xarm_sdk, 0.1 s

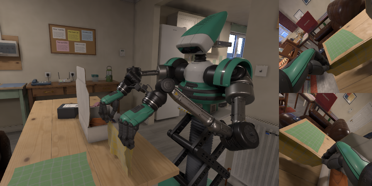R 607 -4 939, 12 -1 -99, 99 -1 12, 0, tips 14 40 125, 21 50 126, 5 50 125, -13 47 122, -28 49 109. L 606 215 941, 11 0 -99, -99 0 -11, 0, tips 15 -41 125, 21 -53 126, 5 -47 125, -13 -47 122, -28 -49 110. Base. Camera 796 638 1205, -47 -86 -21, -88 47 3
right.set_servo_cartesian([606.8, -3.5, 939.1, 173.3, 0.6, 89.4])
right.set_gripper_position(0)
right.move_thumb(14.3, 39.9, 124.6)
right.move_index(20.8, 50.5, 125.7)
right.move_middle(4.8, 50.4, 125.2)
right.move_ring(-12.7, 47.4, 121.8)
right.move_little(-27.7, 49.3, 109.4)
left.set_servo_cartesian([606.4, 214.9, 940.5, -173.5, 0.1, -90.2])
left.set_gripper_position(0)
left.move_thumb(14.6, -41.2, 124.8)
left.move_index(21.2, -52.8, 126.0)
left.move_middle(4.7, -46.7, 125.4)
left.move_ring(-12.5, -46.7, 122.0)
left.move_little(-27.6, -49.1, 109.6)
base.move(0.0, 0.0, 0.0)

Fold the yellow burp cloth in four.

right.set_servo_cartesian([616.4, -3.9, 942.7, 172.3, 0.5, 89.4])
right.move_thumb(20.4, 77.4, 103.9)
right.move_index(18.9, 27.7, 114.7)
right.move_middle(5.0, 39.6, 119.3)
right.move_ring(-12.7, 47.3, 121.8)
right.move_little(-27.7, 50.0, 109.4)
left.set_servo_cartesian([615.0, 215.5, 944.1, -172.4, 0.4, -90.2])
left.move_thumb(19.9, -79.3, 103.5)
left.move_index(19.4, -30.8, 115.3)
left.move_middle(5.0, -36.3, 119.2)
left.move_ring(-12.5, -47.1, 122.0)
left.move_little(-27.5, -49.0, 109.6)
base.move(0.1, 0.2, 0.0)
